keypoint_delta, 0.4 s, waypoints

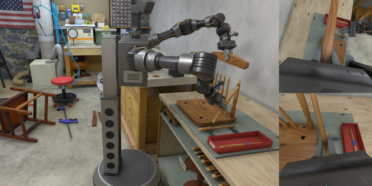R 516 516 1129, 73 68 12, 36 -22 -91, 15. L 601 272 1366, 12 83 -54, -98 0 -22, 24. Base. Camera 680, 1 36 93, 100 -2 0

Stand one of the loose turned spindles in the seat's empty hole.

R499508506528430547521440575 L500499500522500506476500495 B500500500
